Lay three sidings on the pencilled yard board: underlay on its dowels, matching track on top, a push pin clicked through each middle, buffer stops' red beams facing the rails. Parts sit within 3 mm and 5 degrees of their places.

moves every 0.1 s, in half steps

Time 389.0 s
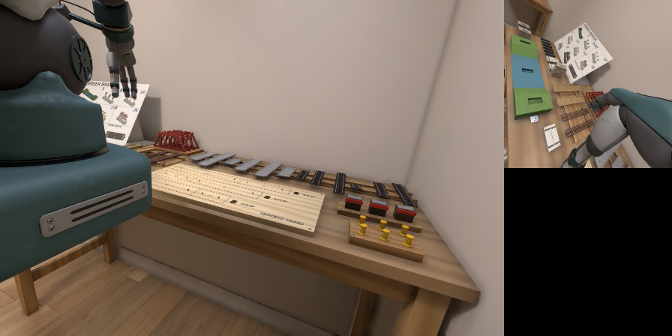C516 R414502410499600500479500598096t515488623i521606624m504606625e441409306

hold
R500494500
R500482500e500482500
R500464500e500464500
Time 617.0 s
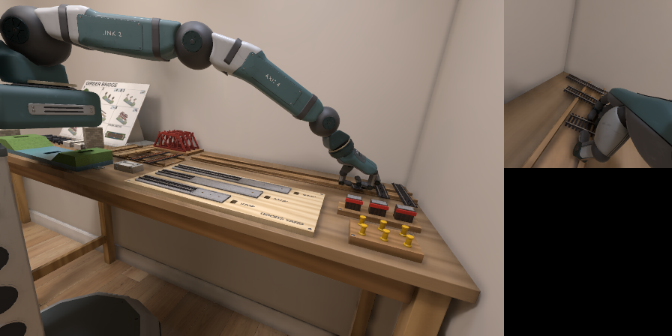C516 R581556410514593534592500461014t517526607i518566608m506544574e465473396

Rt500499499i500499499
Rt499501498i500498498m500500499
Rt499502498i500498498m500500497
Rt500504499i500496499
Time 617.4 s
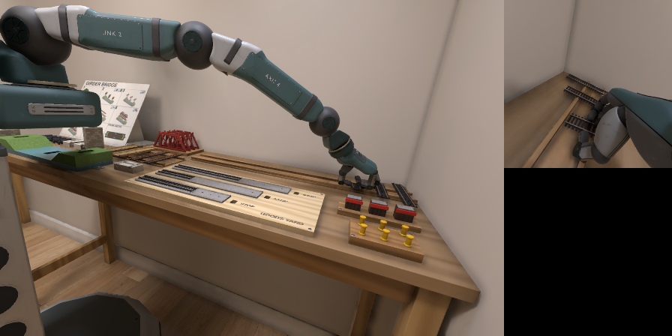C516 R581556410514593534592500461014t517525606i517566607m506544573e465473396

Rm500500497
Rm500500497
Rt500502499m500500497
R500498500m500500497
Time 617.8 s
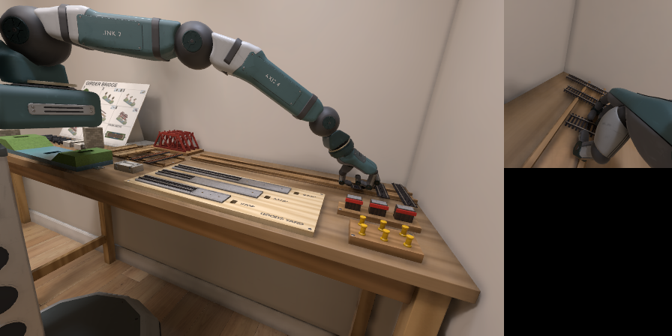C516 R581556410514593534592500461014t517526607i517566608m506544569e465473396

R500486500
R500472500m500500497
R498450499497496501500
R496436495493492501500
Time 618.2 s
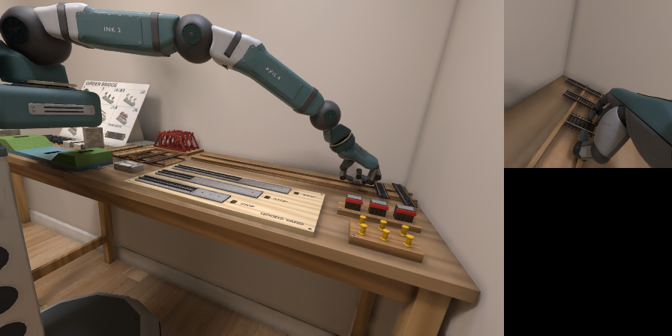C516 R581551410514593533592500462014t517526607i517566608m506544566e465468396

R496424491488486498500
R493426487480480498500
R492434486478476499500
R493440485476474498500
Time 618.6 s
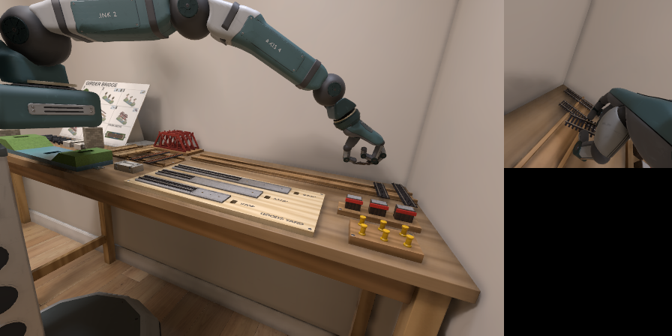C516 R580536407511597523597495474014t517526607i517566608m506544565e463456395

R492442486476474498500
R492442486476476498500
R490444485478476499500
R492446486478476499500
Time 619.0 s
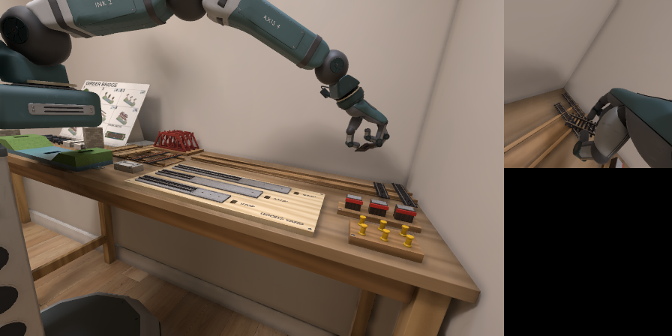C516 R578524404510599508599490493014t517526607i517566608m506544565e460447394

R492452489480478498500
R493462492484484500500
R496478495491490500500
R499492497
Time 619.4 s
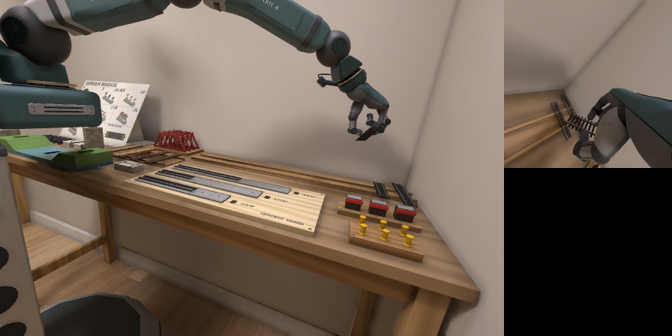C516 R577516401510599498599490506014t517526607i517566608m506544565e458442394

hold
hold
B498500501
B494500504
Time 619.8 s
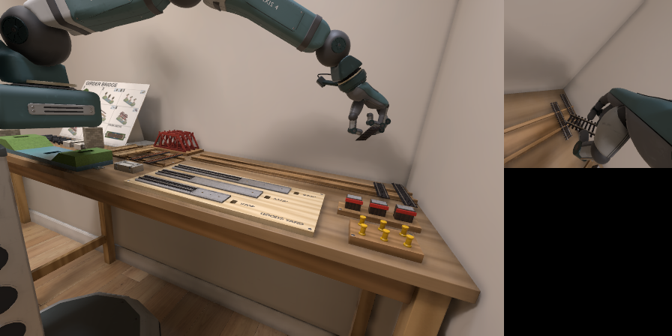C516 R577516401510599498599490507014t517526607i517566608m506544565e458442394

B486500509
B478500514
B471500518
B464499522
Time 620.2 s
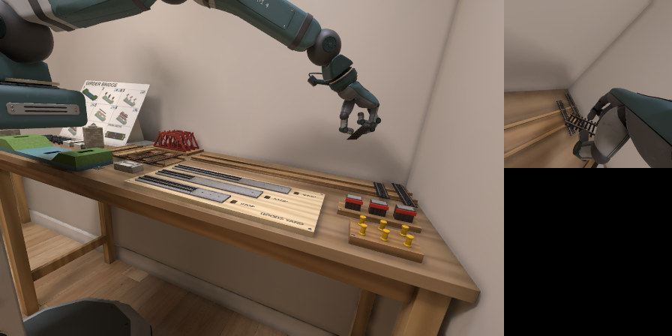C516 R570516402511599498599490511014t517526607i517566608m506544565e453442390

R499500502 B457499527
B451499530
R498498499 B446499533
B440498538
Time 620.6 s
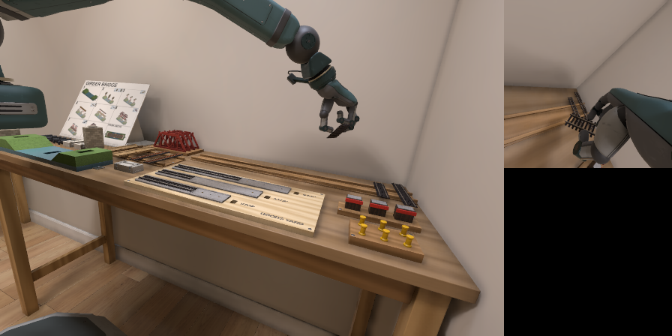C516 R556516403511599499597490520014t517526607i517566608m506544565e441442381

B435498542
B432497544
R500498500 B429497546
B427497547
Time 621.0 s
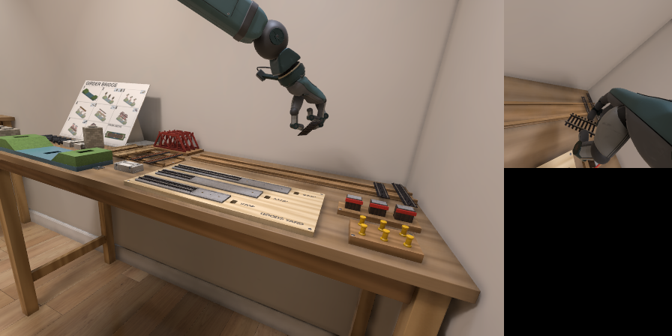C516 R536516403511599501594490533014t517526607i517566608m506544565e425442366

Rt498502499i501495498 B425497546
B424496548
B424496549
B425497547
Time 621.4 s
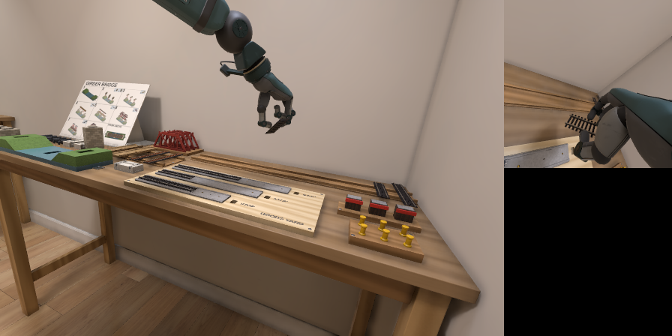C516 R514516399511599502588490546014t516526607i517566608m506544565e410442347

B426497544
B428497545
B431497545
B436497541
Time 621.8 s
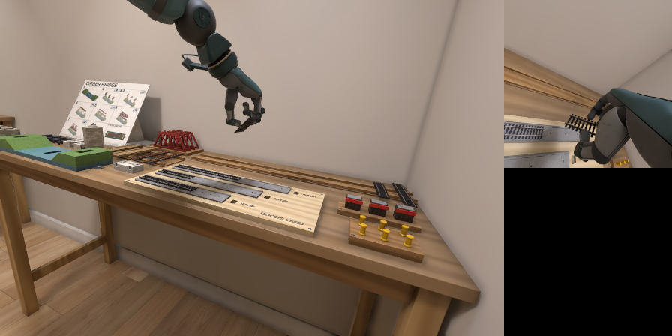C516 R495516392510599504582490557014t516526607i517566608m506544565e398442327

B440497537
B445498534
R500500500 B451498530
B457498527
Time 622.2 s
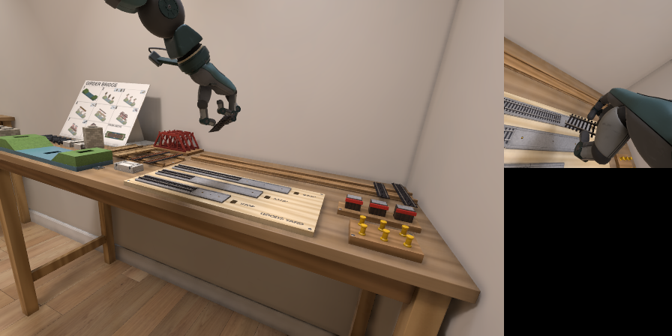C516 R481516385510599505576490564014t516526607i517566608m506544565e391442310

R501502502 B463499523
B470499517
R504500498 B478499513
B485499509
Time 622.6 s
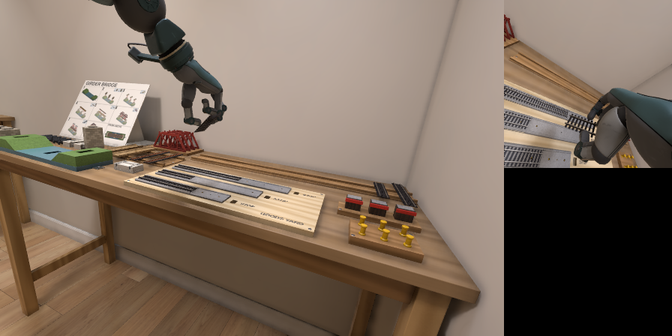C516 R475516381510599505573489568014t516526607i517566608m506544565e388442301

B492499504
hold
hold
Rt501502499
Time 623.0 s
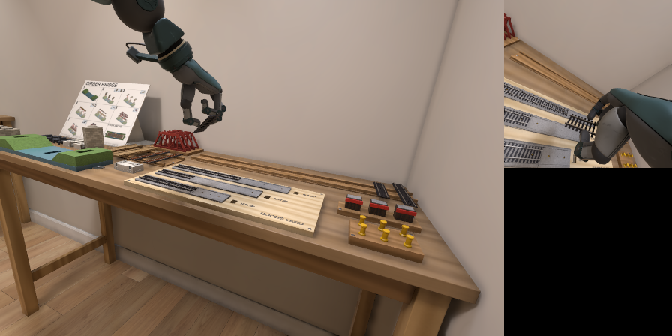C516 R475516380509599505573490568014t516526607i517566608m506544565e388442299

hold
R499500498
hold
hold
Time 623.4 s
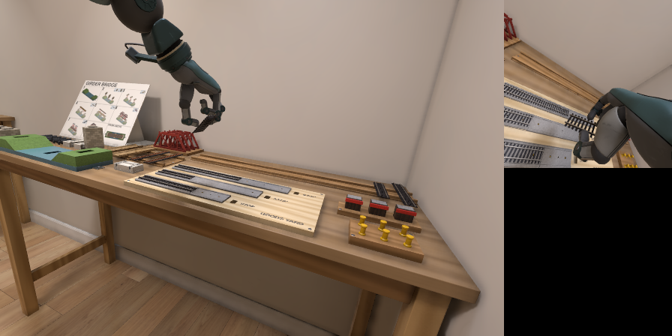C516 R475516380509599505572490568014t517526607i517566608m506544565e388442299

hold
hold
R499512496496494495500 B500500500
R499524492490486491500
R497538488486480486500
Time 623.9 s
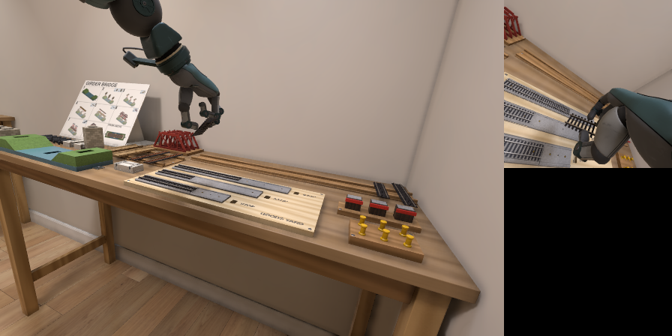C516 R474519379512599503569490572014t517526607i517566608m506544565e388442299

R497548486483476483500
R496554484482472481500
R496552484480472482500
R497546486483474483500
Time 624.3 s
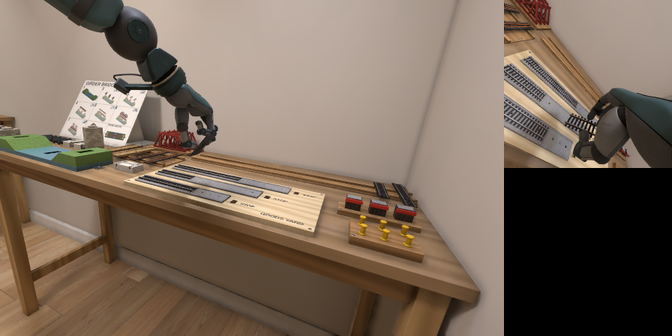C516 R474529376525597493553492585014t517526607i517566608m506544565e388444300

R497540486485478484500
R498532490489484489500
R499522492493488492500
R499512496496494495500
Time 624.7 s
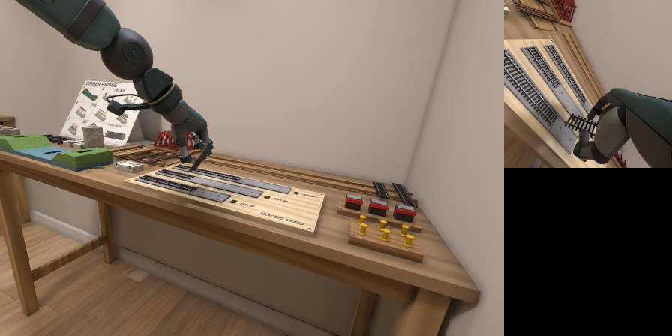C516 R474536374534593489541496591014t517526607i517566608m506544565e389446300

hold
hold
hold
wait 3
R508518503
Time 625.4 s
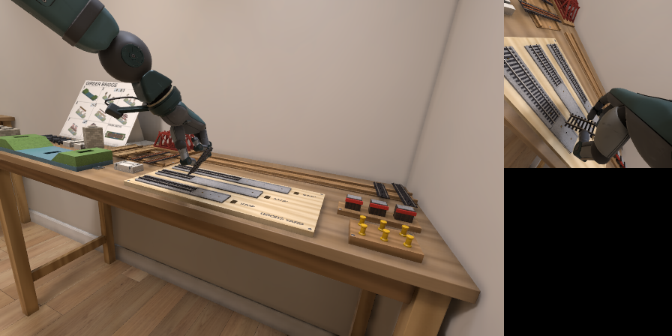C516 R474536374535593489540496591014t517526607i517566608m506544565e389446300

R516536507
R516550509
R515548505499498498500
R514544499499498496500
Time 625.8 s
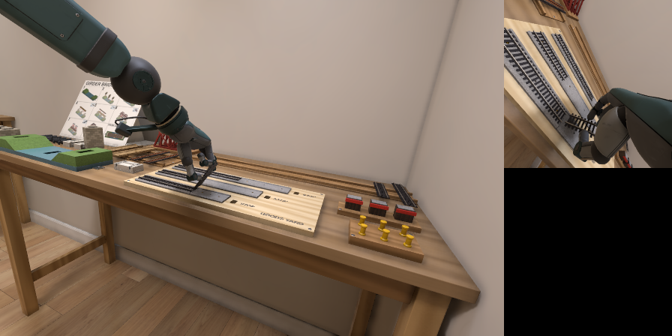C516 R478546375536593488540496592014t517526607i517566608m506544565e391455302

R519538493
R517532493499500498500
R510524494
R506514498
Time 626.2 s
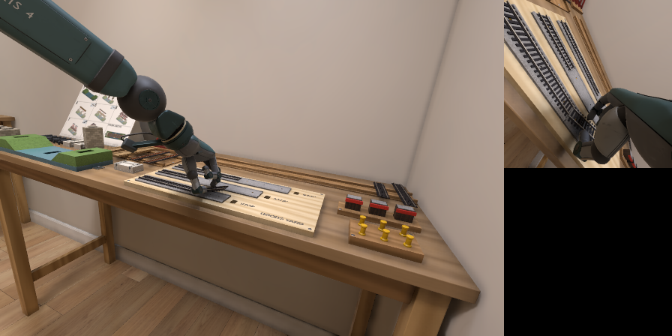C516 R480552374537592487540497592013t517526607i518565608m506544565e393462302

R502510499
R500502500
R500498500
hold
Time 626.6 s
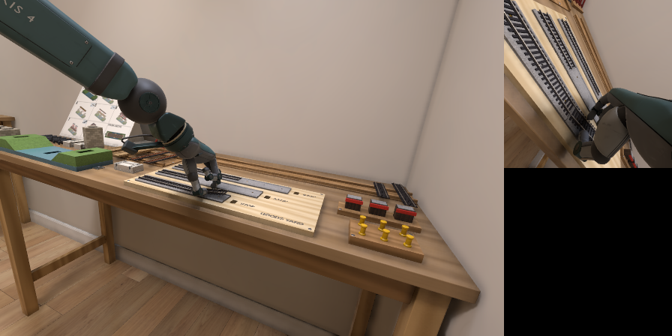C516 R481552374537592488540496592013t517526607i518565608m506544565e393462302

R500498500
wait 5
R500500500501502502500
hold
R499500498501504502500
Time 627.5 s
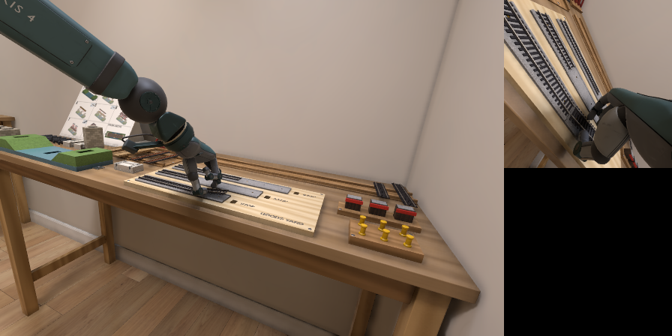C516 R481552374536592488541496591013t517526607i518565608m506544565e393463302

R499500498501504504500
R500498500501504504500
hold
R500500500501502502500
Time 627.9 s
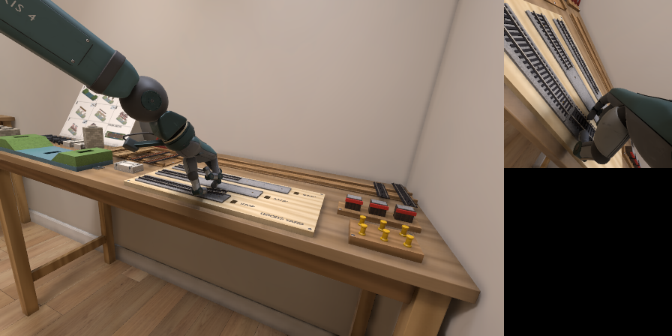C516 R481552374534593488543496590013t517526607i518565608m506544565e393463302

R499500498501502502500
R499502498
R500506500
hold
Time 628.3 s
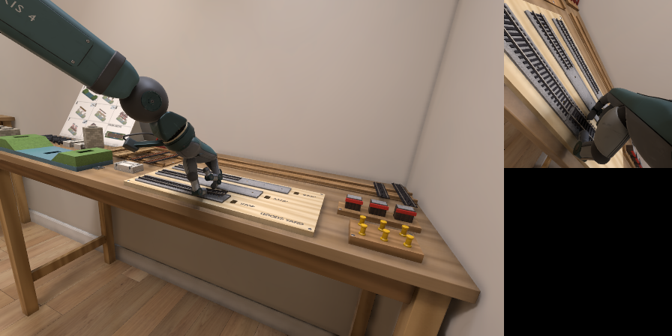C516 R480553373533594488544497590013t517526607i518565608m506544565e394463302

Ri501497499
Rt500501500i500499500
Rt500499500i500501500
Rt499496500i499503500
